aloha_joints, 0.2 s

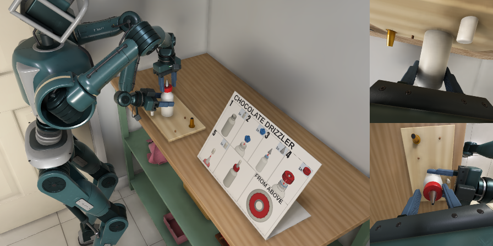R joints 124 -3 -129 84 -46 61 132, 452 34 158, 0 -1 -100, -94 -35 0, 51. L joints 106 -12 -144 119 -149 96 -23, 453 36 85, 95 6 -30, -6 100 1, 55. Torso joints 419. Base. Camera 103 -1169 965, 26 73 -63, 94 -33 0
[1.855, -0.211, -2.515, 2.071, -2.597, 1.681, -0.400, 0.50, 2.170, -0.055, -2.256, 1.462, -0.794, 1.072, 2.305, 0.47, 0.419, 0.000, 0.000, 0.000]

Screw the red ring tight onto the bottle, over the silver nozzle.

[1.855, -0.210, -2.516, 2.070, -2.596, 1.678, -0.401, 0.45, 2.109, -0.016, -2.172, 1.455, -0.897, 1.138, 1.870, 0.47, 0.419, 0.000, 0.000, 0.000]
